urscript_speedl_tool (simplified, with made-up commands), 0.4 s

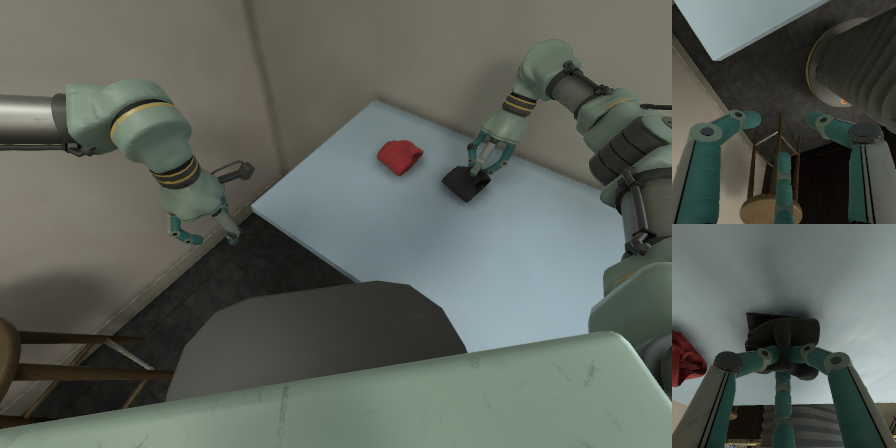R 357 491 490, -22 94 -27, 35 -18 -92, 9, tips 0 -13 145, 11 6 144, -11 5 144. L -227 434 275, -1 100 0, 86 0 -52, 60, tips 0 38 147, 33 -19 147, -33 -19 147. Base. Head -8 56. Camera 1365, 0 83 55, 100 0 0

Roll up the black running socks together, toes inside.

right: speedl(in_tool([0.003, -0.003, 0.004, -0.01, -0.03, -0.01]), a=5)
right: rq_move(255)
right: set_thumb([0.000, 0.000, 0.000])
right: set_index([0.000, 0.000, 0.000])
right: set_middle([0.000, 0.000, 0.000])
left: speedl(in_tool([0.000, 0.000, 0.000, 0.00, 0.00, 0.00]), a=5)
left: rq_move(147)
left: set_thumb([0.000, 0.000, 0.000])
left: set_index([0.000, 0.000, 0.000])
left: set_middle([0.000, 0.000, 0.000])
set_base([0.000, 0.000, 0.000])
set_head([0.00, 0.00])
